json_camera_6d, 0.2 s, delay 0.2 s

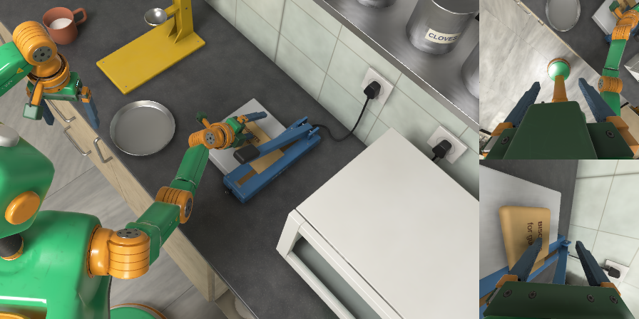R 45 -96 1380, 60 -22 77, 45 -70 -55, 69. L -333 -78 975, -4 46 89, 100 8 1, 80. Camera 1281, 4 -46 -88
{"right": {"position": [0.045, -0.096, 1.380], "rotation": [-0.660, -0.679, 0.320, 0.454, -0.701, -0.550], "gripper": 0.069}, "left": {"position": [-0.333, -0.078, 0.975], "rotation": [0.063, -0.883, 0.465, 0.997, 0.076, 0.009], "gripper": 0.080}}

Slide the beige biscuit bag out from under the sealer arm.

{"right": {"position": [0.027, -0.083, 1.376], "rotation": [-0.659, -0.679, 0.322, 0.459, -0.703, -0.543], "gripper": 0.071}, "left": {"position": [-0.333, -0.079, 0.975], "rotation": [0.063, -0.883, 0.465, 0.997, 0.076, 0.009], "gripper": 0.080}}
